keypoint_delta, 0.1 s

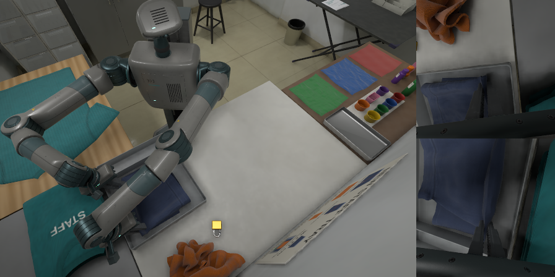R -369 876 291, 26 95 17, -79 31 -52, 8. L -255 877 120, 26 95 16, -80 31 -52, 8. Base. Camera 1715, 1 85 52, 100 -1 0

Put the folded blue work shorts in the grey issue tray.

R500500500521492513480508486 L500500500479508487520492514 B500500500
